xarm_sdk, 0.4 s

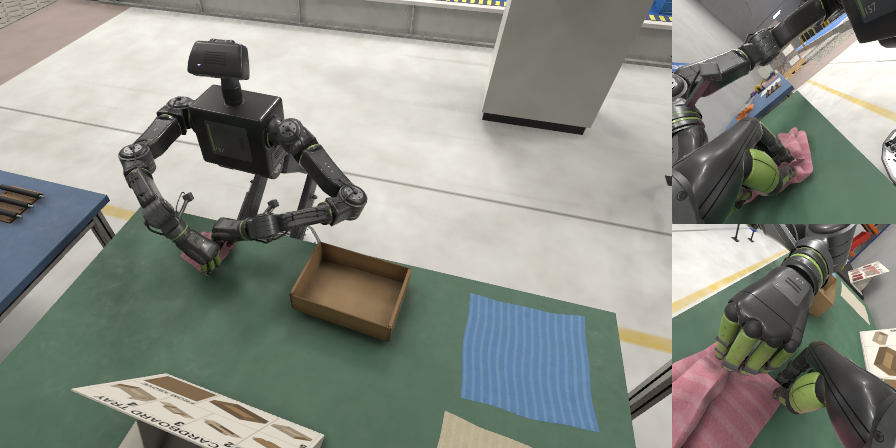R 520 161 30, 0 -6 -100, -3 100 -6, 0, tips 15 35 125, 21 50 125, 6 50 126, -12 47 122, -28 49 109. L 426 152 29, 1 -37 -93, -2 93 -37, 0, tips 15 -33 124, 21 -47 125, 4 -47 125, -13 -47 122, -28 -49 109. Base. Camera 1098 788 1014, -63 -25 -73, -35 94 -2
right.set_servo_cartesian([520.1, 160.6, 29.6, -176.7, 0.0, -178.1])
right.set_gripper_position(0)
right.move_thumb(15.0, 35.3, 124.7)
right.move_index(21.4, 49.7, 125.4)
right.move_middle(6.4, 49.9, 125.8)
right.move_ring(-12.1, 47.2, 121.7)
right.move_little(-27.6, 48.9, 109.4)
left.set_servo_cartesian([426.0, 152.0, 29.2, -158.1, 0.0, -179.0])
left.set_gripper_position(0)
left.move_thumb(14.7, -32.8, 123.5)
left.move_index(21.1, -47.3, 124.7)
left.move_middle(3.8, -47.2, 125.3)
left.move_ring(-12.8, -46.9, 122.0)
left.move_little(-28.0, -49.3, 109.3)
base.move(0.0, 0.0, 0.0)

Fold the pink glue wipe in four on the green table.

right.set_servo_cartesian([520.4, 166.4, 27.8, -176.7, 0.0, -178.1])
right.move_thumb(21.3, 78.8, 99.8)
right.move_index(17.9, 24.5, 111.9)
right.move_middle(5.1, 37.5, 118.8)
right.move_ring(-12.1, 47.6, 121.7)
right.move_little(-27.6, 49.6, 109.3)
left.set_servo_cartesian([425.9, 158.6, 27.7, -158.1, 0.0, -179.0])
left.move_thumb(20.5, -72.9, 102.4)
left.move_index(17.8, -25.1, 112.5)
left.move_middle(5.2, -35.2, 118.1)
left.move_ring(-12.7, -46.8, 122.0)
left.move_little(-27.9, -49.5, 109.3)
base.move(0.1, 0.0, 0.0)
